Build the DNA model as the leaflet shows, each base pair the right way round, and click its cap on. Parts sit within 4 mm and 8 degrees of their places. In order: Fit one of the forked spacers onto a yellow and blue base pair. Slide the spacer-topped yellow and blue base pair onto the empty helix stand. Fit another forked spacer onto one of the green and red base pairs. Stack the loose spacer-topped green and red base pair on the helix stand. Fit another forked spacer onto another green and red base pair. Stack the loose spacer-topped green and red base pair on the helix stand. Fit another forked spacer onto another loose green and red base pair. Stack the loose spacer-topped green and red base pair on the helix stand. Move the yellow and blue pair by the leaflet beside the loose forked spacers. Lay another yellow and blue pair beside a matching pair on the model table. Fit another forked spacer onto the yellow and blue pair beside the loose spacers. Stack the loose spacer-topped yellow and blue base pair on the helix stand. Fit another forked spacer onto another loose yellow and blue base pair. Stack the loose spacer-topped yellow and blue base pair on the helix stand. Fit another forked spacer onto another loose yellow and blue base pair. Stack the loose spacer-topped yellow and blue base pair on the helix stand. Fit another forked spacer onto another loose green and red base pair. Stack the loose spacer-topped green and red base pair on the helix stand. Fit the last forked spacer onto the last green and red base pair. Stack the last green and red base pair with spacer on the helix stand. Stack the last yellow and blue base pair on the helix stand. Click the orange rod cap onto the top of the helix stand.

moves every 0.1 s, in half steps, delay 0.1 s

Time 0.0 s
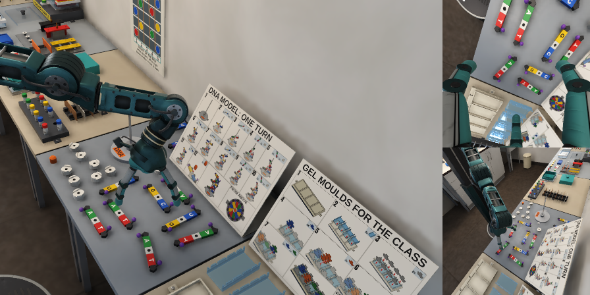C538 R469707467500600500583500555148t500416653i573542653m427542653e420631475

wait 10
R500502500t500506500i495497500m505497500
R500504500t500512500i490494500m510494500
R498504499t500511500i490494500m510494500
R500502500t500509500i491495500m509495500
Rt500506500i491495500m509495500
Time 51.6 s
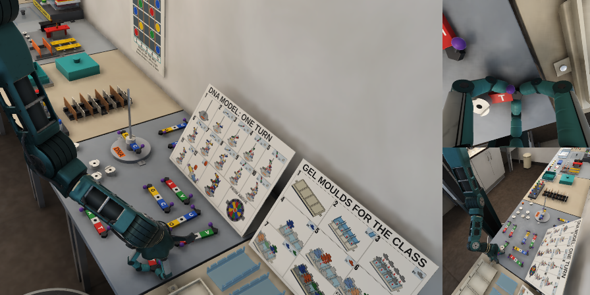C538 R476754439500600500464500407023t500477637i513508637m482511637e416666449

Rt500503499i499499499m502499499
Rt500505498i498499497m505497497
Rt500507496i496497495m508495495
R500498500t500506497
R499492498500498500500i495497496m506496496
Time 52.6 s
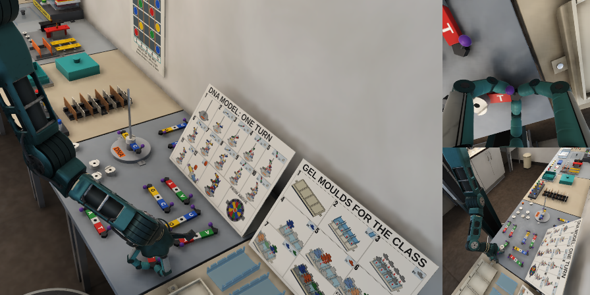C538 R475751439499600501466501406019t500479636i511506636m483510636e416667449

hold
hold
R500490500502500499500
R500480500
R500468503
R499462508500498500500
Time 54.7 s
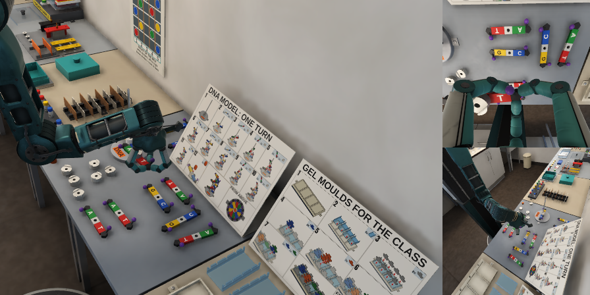C538 R465712498499600500511501401019t500479636i511506636m483510636e405670464

R484446602501476502500
R482446603503478500500
R484446605503478500500
R482446606500476500500
R484450605500476500500
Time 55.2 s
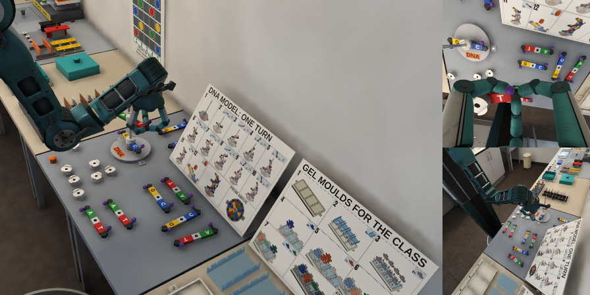C538 R460697525499600501531501405019t500479636i511506636m483510636e415666475

R482454603501478502500i497498498m505497497
R483460601501480502500t500504497m504497498
R485470588503482500500m505497497
R488482576503484500500i498498498m504497498
R491494555503488500500i497498498
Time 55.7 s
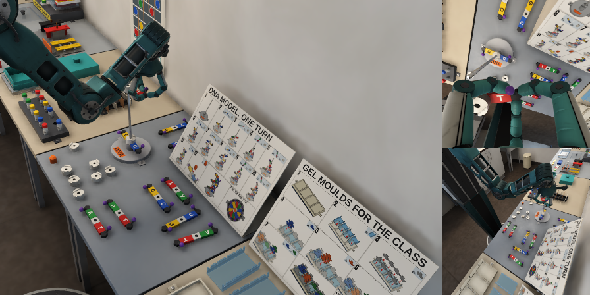C538 R456686551499600500549501413019t500479636i511506636m483510636e424658493

R492502538500492500500
R497510521i498498499m504497498
R499512508m504497498
R500510500m504497498
R500504500m504497498
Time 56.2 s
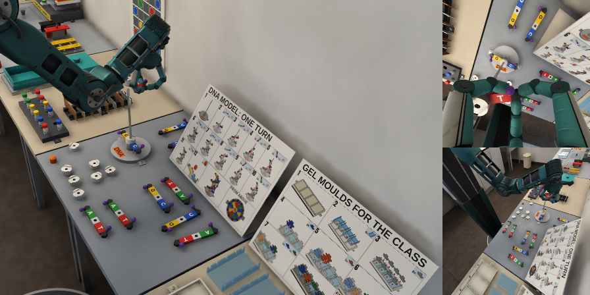C538 R454687560499600500554501416019t500479636i511506636m483510636e425654499

R500500500
hold
hold
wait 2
R500504500
R503508500500500497500
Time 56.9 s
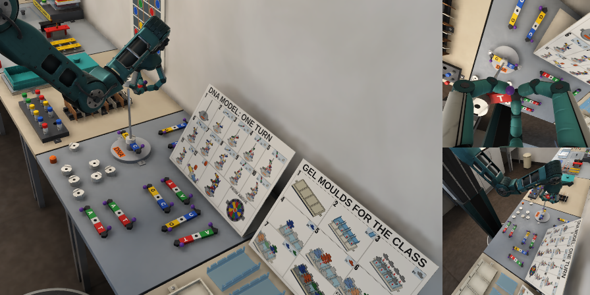C538 R454688560499600500554501416019t500479636i511506636m483510636e425655498

R503510500
R500510500500500497500
R500510500
R500508500
R500508500
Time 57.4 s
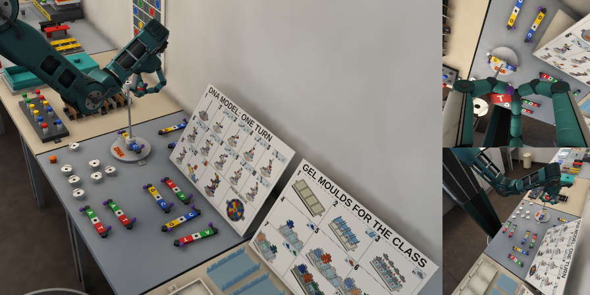C538 R455690560501600500554500416019t500479636i511506636m483510636e424655498

R500506500
hold
hold
hold
R500506500
R500512500
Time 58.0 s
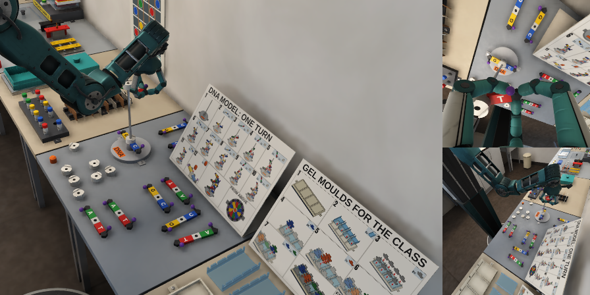C538 R455691560501600500554500416018t500480635i511506636m483510636e424656498

R500518500
R500522500t500502500i497498498
R500530500
R500540500
R500556500
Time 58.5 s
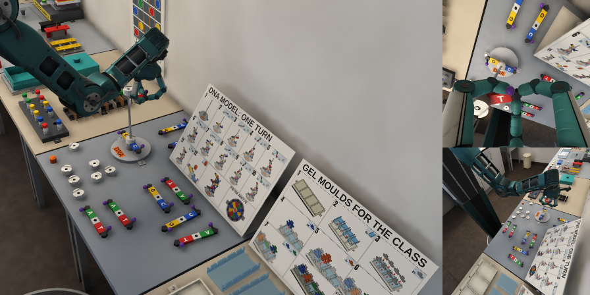C538 R455698560501600500554500416018t500480636i511506636m483510636e423656497

R500570500
R499576498
R499578498t500503498i496498497m505497497
R500578500i495497496
R500578500t500504498i494497496m506496496
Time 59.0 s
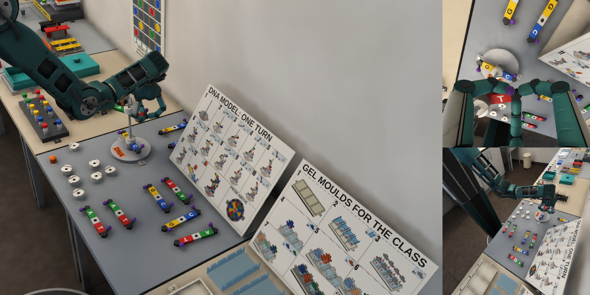C538 R455716560500600500554500416018t500480636i511506636m483510636e421658495

R500576500
R500574500
R500566500499502498500
R500554500
R500534500499500496500
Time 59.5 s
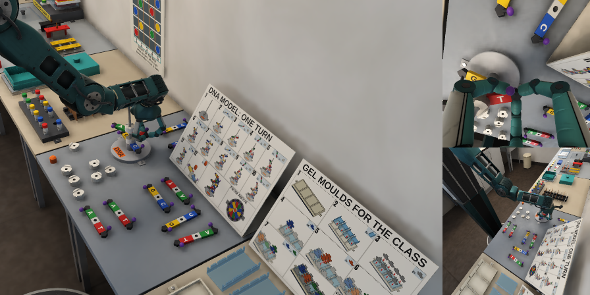C538 R455735560501600499554499416018t500480635i511506636m483510636e423656497

R500520500t500502499i496498497m505497497
R500508500500500497500t500501499i498499499m502499499
Rt500499500i501500500m499500500
Rt500499500i501501500m499501500
Rt500498500i502501500m498501500
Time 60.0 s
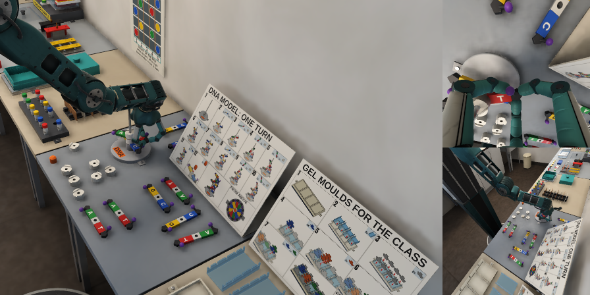C538 R455739560503600499554498416020t500479636i511507636m482510636e424655499

Rt500497500i502501500m498501500
Rt500494501i506504500m495503500
Rt500489501i513508500m492505500
Rt500492501m494504500
Rt500497500
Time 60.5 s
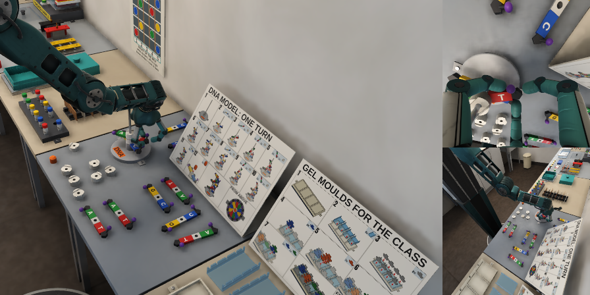C538 R455739560503600499554498416038t500470637i520512636m476514636e424655499

hold
Rt500502499
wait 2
R500488500t500499500i501501500m499501500
R500476500
R502466499
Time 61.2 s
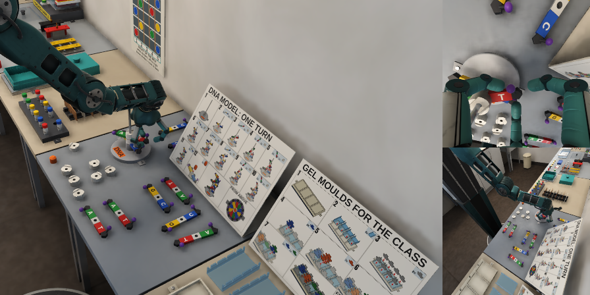C538 R455738560503600499554498416044t500470636i526515636m474515637e424655498

R505466496
R520474493
R534486487
R530494477
R513496466500498500500
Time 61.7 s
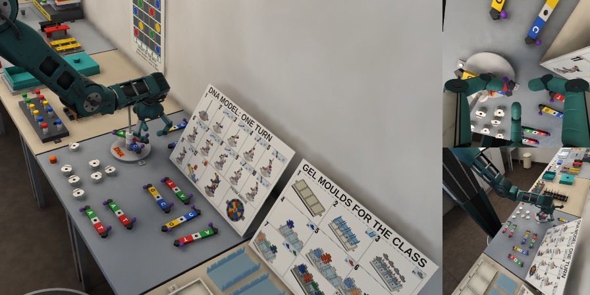C538 R458731559503600499554498416046t500469636i527515636m473516637e424656496

R485498445
R462502427500496500500
R435508422500494500500
R417514429501494502500
R403518443500494503500
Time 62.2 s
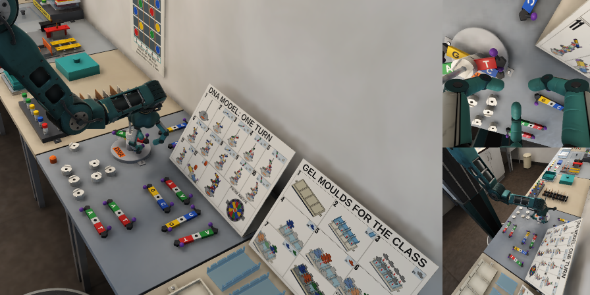C538 R453731544503600500556498417046t500469636i527515636m473516637e415664484

R397522458498492501500
R392524471498490501500
R390524477500490503500
R387522483500490503500
R388522487501490502500
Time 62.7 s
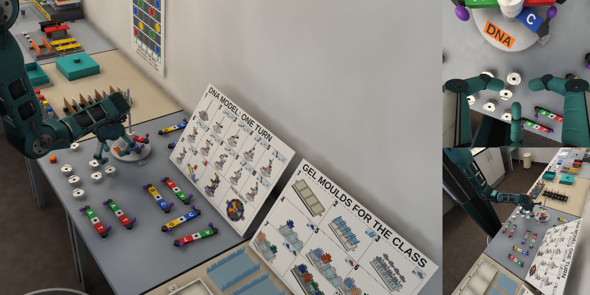C538 R427737533502600500562499422046t500469636i527515636m473516637e397670467

R387522490501490502500
R391522492500490503500
R408518496500492503500
R429516497500494503500
R457516499
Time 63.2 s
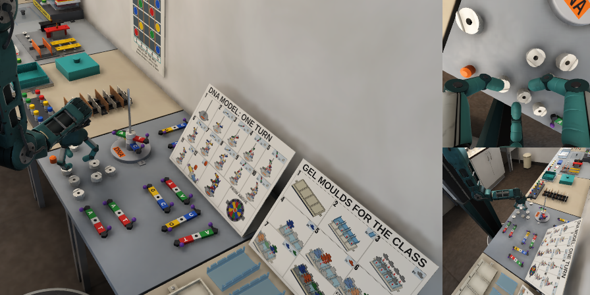C538 R399742530501600500569499427046t500469636i527515636m473516637e391671456

R479518500501498502500
R493512501
hold
hold
hold
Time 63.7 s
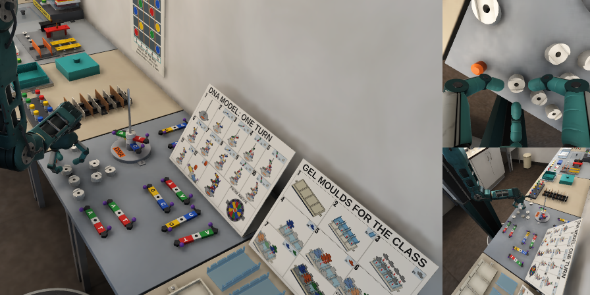C538 R393745530500600500570500428046t500469636i527515636m473516637e391671455

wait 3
R502510499500502500500
R502522499
R500530500500502500500
R500530500t500501500i498499500m503499500
R500524500t500503500i496498500m504497500
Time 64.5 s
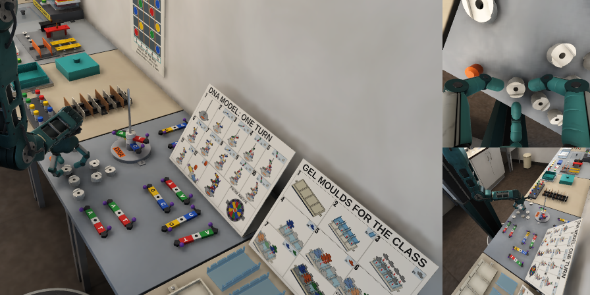C538 R393750530500600500569500427046t500469636i527515636m473516637e391671456

R500516500
Rt500505500i496498500m504497500
R500502500t500504500i496498500m504497500
Rt500504500i496498500m504497500
Rt500503500i496498500m504497500
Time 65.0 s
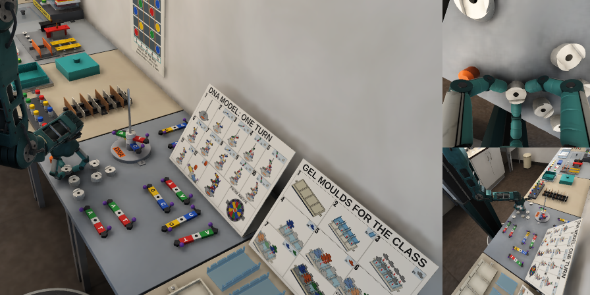C538 R393753530500600500569500428033t500475636i521512636m479512637e391671458

Rt500500501i500500501m501500500
Rt500500499i498499498m503498498
Rt500502497i495497496m505497496
Rt500504497i493496495m507496495
R500498500t500503498i495497497m505497497
R500488500t500502499i496497498
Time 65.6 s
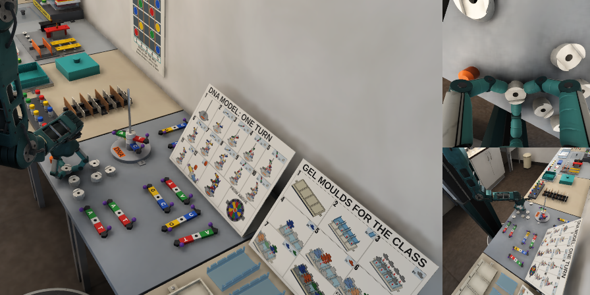C538 R393753530500600500569500427029t500476635i519511635m482511635e391671457

R500476500
R502466496
R505462493t500503499
R515472480500502500500i495497498
R529484466
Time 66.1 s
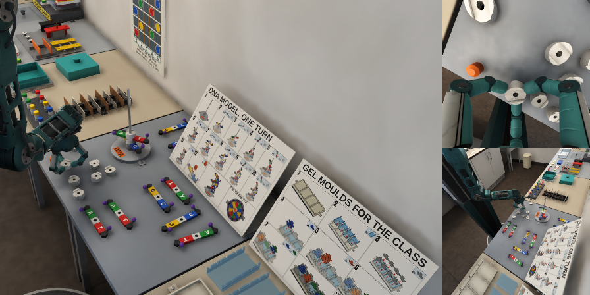C538 R393746530500600500569500427028t500476635i519511635m482511635e391671455

R546496443500504500500
R560502429500504500500m505497497
R567506418498504501500i495496497
R569504414499504498500
R567504412499506498500
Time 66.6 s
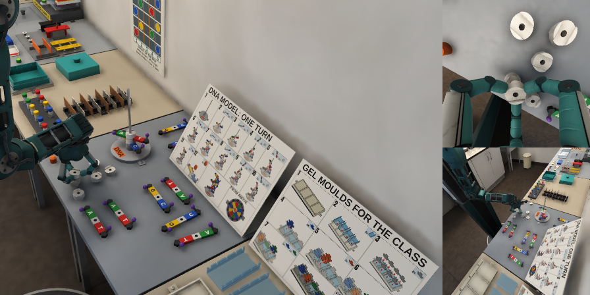C538 R406745515499600501567501425028t500476635i519511635m482511635e384669448

R565504409499508498500
R562502406499508498500
R555502404497508500500
R546502409497508500500
R537500420496510498500
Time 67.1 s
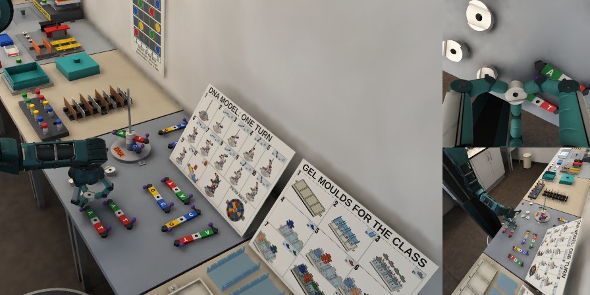C538 R422745491499600501561501421028t500476635i519511635m482511635e374669453

R525500440
R515500462497504500500
R507502481
hold
hold
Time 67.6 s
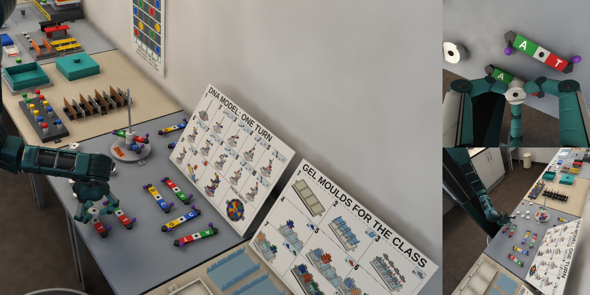C538 R427745478500600501557501418028t500476635i519511635m482511635e375669459

R500500500499500498500
Ri495496497m505496498
Ri495496497m504496498
Ri495496497m504496498
Ri495496497m504496497
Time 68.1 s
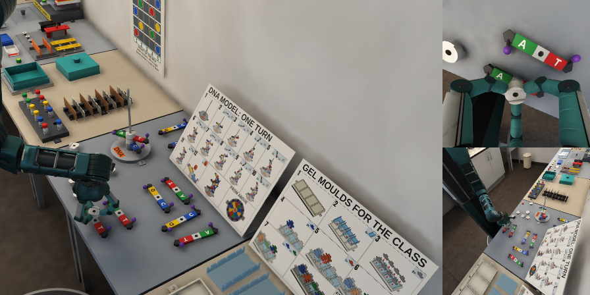C538 R427746478500600500557500418028t500476635i519511635m482511636e374669459

Ri495496497m504496497
Ri495496497m504496497
Rt500504498i494494495m506495496
R502504499499502498500t500509496i488491492m512492492
R502512499496504495500t500511494i485490489m515490489
R500518500i485489489m515490489
R499522498i485489489m515490489
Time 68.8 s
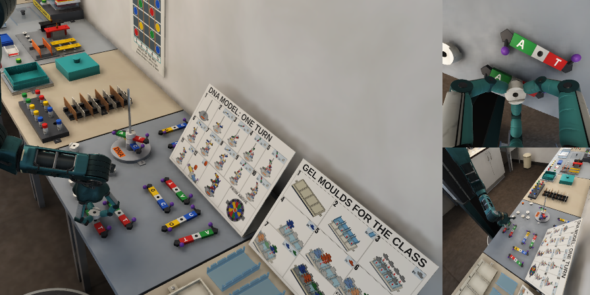C538 R428747478502600498556497417028t500477635i519511635m482511636e374669459

R502518499i485489489m515490489
R500514500i485489489m515490489
R501508502i485489489m515490489
R500506500t500508496i488492492m512492492
Rt500503499i496497498m504497498
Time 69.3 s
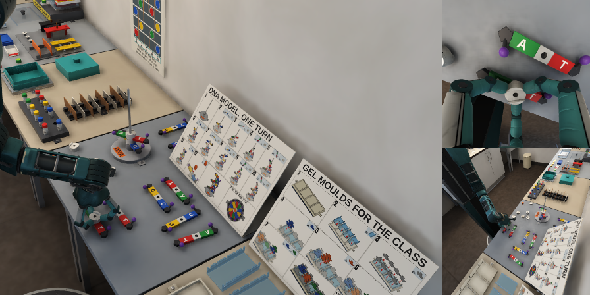C538 R428751478502600498556497417028t500477635i519511635m482511636e375669459

R500502500t500499500i501500500m499500500
Rt500498500
Rt500498500i502501500m498501500
Rt500498500i502501500m498501500
Rt500495500i505503500m494504500
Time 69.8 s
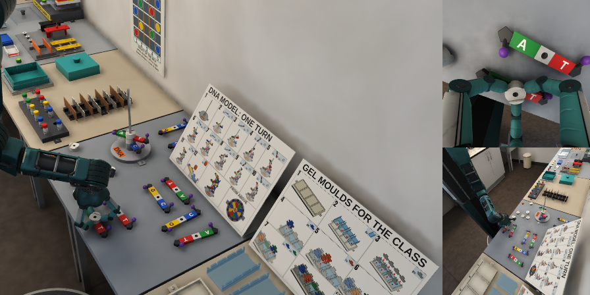C538 R428751478502600498556497417032t500474635i521512636m480512636e375669459

Rt500494500i506503500m493504500
Rt500496500
Rt500498501
Rt500500501
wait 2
R500490500
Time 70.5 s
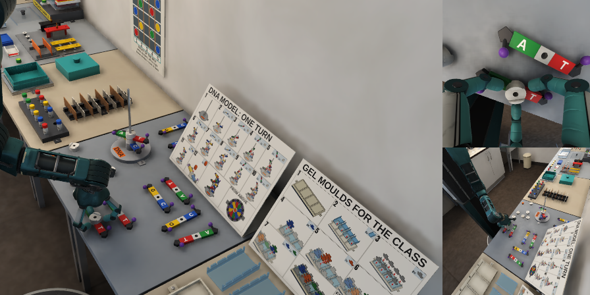C538 R428751478502600498556497417046t500469636i527515636m473516636e375669459

R502478499t500501500i498499500m502499500
R502470496500504500500t500504500i497498500m504498500
R503472495500510500500
R508482488500520500500m502499499
R517492480501532502500m501499500
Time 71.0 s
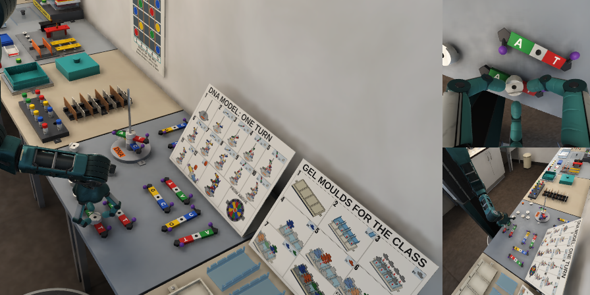C538 R428746477502600498553497415040t500472636i524514636m476514636e373669459

R527498473501548502500i498499499m502499499
R531500469501556502500i500500501m500500501
R530500467501556502500t500501499i498499499m502499499
R527500470503550500500t500501500i500500501m500500501
R519504476503538500500
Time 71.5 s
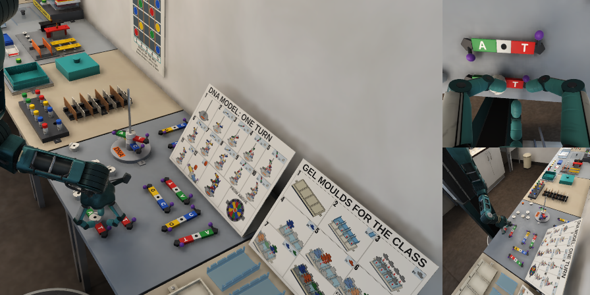C538 R434745470500600499515499401037t500473636i523513636m477513636e374669463

R511510485500526500500t500500501
R506518492
R503526497500504500500
R502528499
R500526500t500503500i498499500m502499500
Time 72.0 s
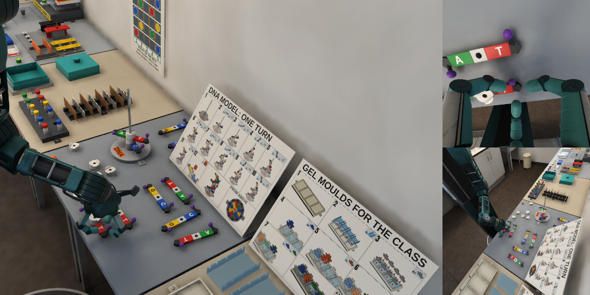C538 R437749467500600500495500400037t500474637i523513637m477513637e376669464

R498522501t500505500i496497500m504497500
R498516501t500505500
R500508500t500504500i496497500m504497500
Rt500503500i496497500m504497500
Rt500498500i496497500m501500500
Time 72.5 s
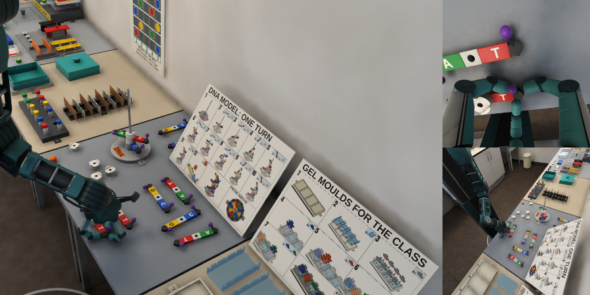C538 R437754467500600500495500400027t500479637i519511637m481511637e378670464

Ri495497500
Ri495497500
Ri495497500
Rt500502499i499500499m501499499
Rt500504498i498499498m504498498
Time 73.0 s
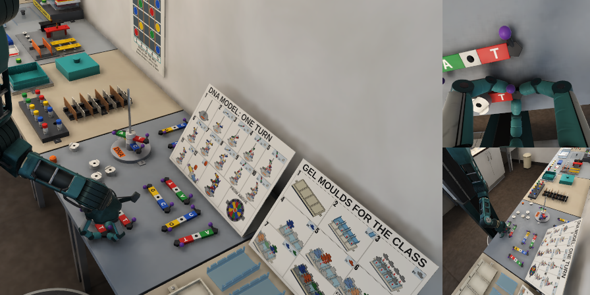C538 R437754467500600500495500400023t500477637i512507637m482511637e378670464

hold
Ri498499498
Rt500503499i497498498m504498498
hold
R500494500i497498498
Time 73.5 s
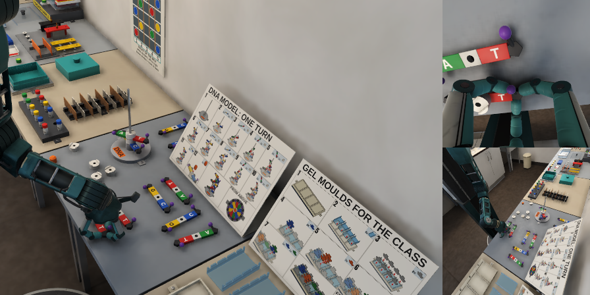C538 R437754467500600500495500400020t500478636i512507636m483510636e378670464

R499486498500498500500t500503498
R499482498501496502500
R499484498m504497497
R500490497
R500496500
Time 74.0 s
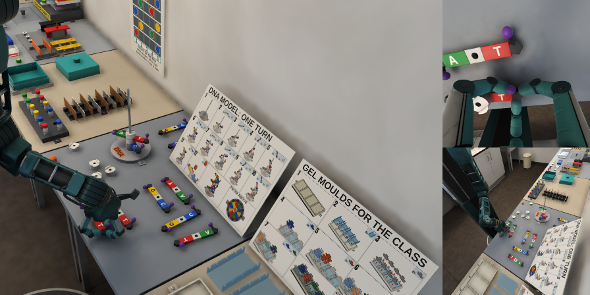C538 R437751466499600501497501400020t500479636i512507636m483510636e378669464

R500498500
hold
Rt500504498i497498498m505497497
R500492500
R500482500i496497498
R501472502500498500500
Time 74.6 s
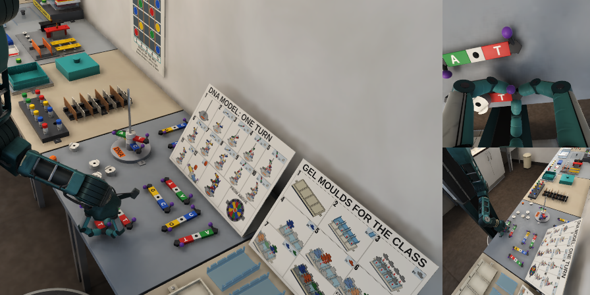C538 R437750466499600501496501400020t500479636i512507636m483510636e377669464

R502466506500494500500
R506472510500488500500i496497497
R511484517501482502500m506497497
R520494527501472502500i496497497
R525498536500462500500
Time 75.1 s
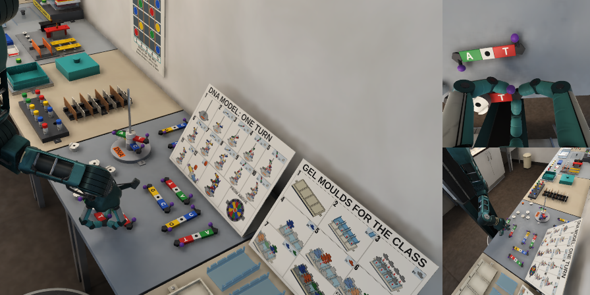C538 R439743468499600501504501400019t500479636i512507636m483510636e377669464

R531498547502454499500t500505497i496497497m506496496
R534500553501448502500i496497497
R537500557501444502500i496497497
R539500556500442500500i496497497
R539498556502444499500
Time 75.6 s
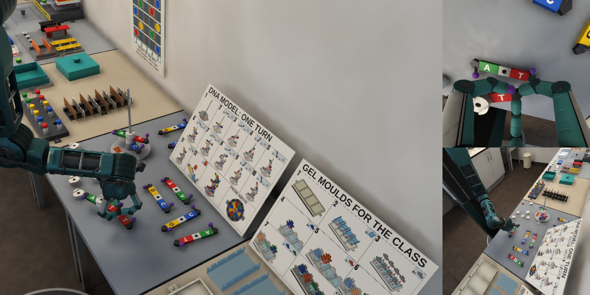C538 R446743480498600500545501411019t500479636i512507636m483510636e391671460

R536498556503444500500
R532500554501444502500
R530500551500444500500
R528500549500444500500
R526500546501444502500
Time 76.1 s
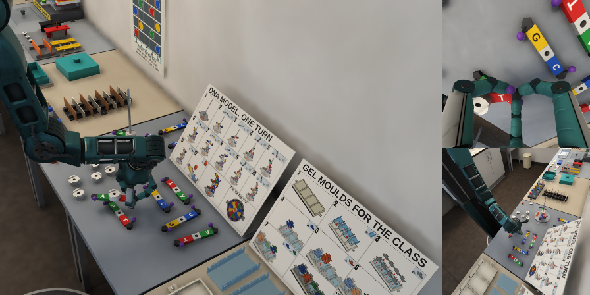C538 R455743494499600500583501444019t500479636i512507636m483510636e409669466

R522500545501444502500
R519500541500444500500
R515500540500444500500
R514500538500444500500
R511498535500444500500
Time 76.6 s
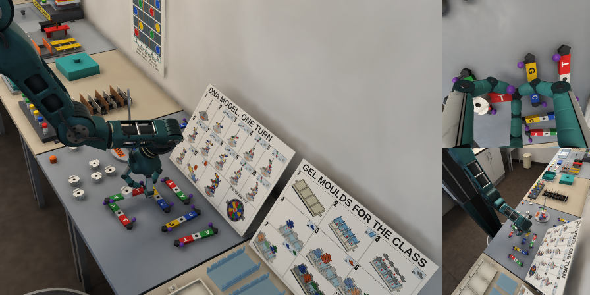C538 R461743506499600499600501491019t500479636i512507636m483510636e424663476

R510496531500444500500
R506496529500442500500
R505496527500442500500
R503496526500444500500
R502494524500444500500
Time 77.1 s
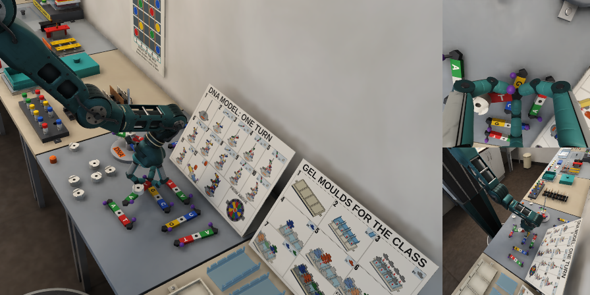C538 R463743514499600499591501542019t500479636i512507636m483510636e430657487

R501492523500444500500
R500490521500444500500
R497488521499444498500
R495486519499444498500
R494484521498444501500
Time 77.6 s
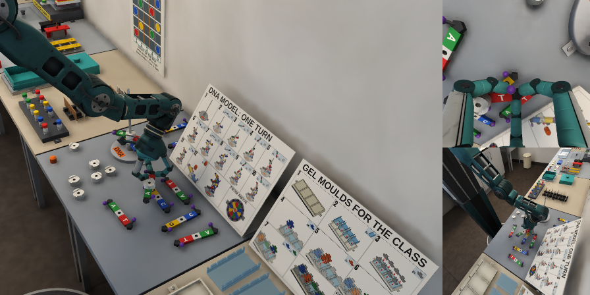C538 R463740520500600499559501581019t500479636i512507636m483510636e429654494

R494482521500444500500
R492480522500444500500
R490476519500444500500
R488472520500444500500
R487468522499442498500
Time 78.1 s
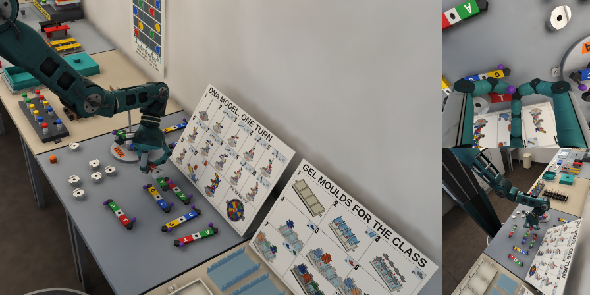C538 R461735525500600499512501599019t500479636i512507636m483510636e422657496

R484464524499442498500
R481460524500444500500
R479454525500444500500
R478448524500444500500
R474442525500444500500
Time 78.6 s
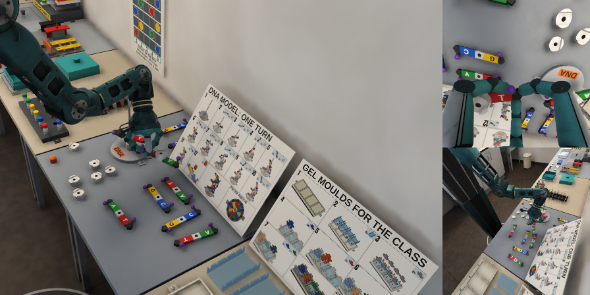C538 R457726531502600499462501593019t500479636i512507636m483510636e413661493

R472436526500444500500
R469432526498444501500
R468428524498444501500
R465426524500442500500
R461424525500442500500
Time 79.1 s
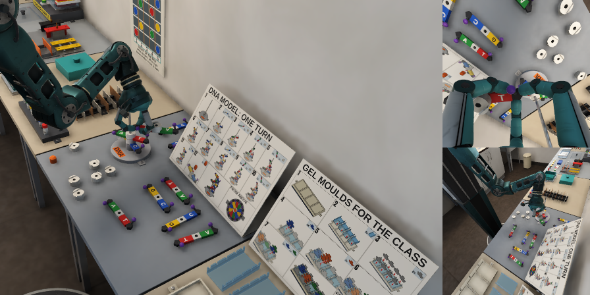C538 R450709538502600500422501563019t500479636i512507636m483510636e407664491

R458426527500444500500
R456432529498444501500
R456444534498444501500
R457456536500448500500
R460468533501456502500
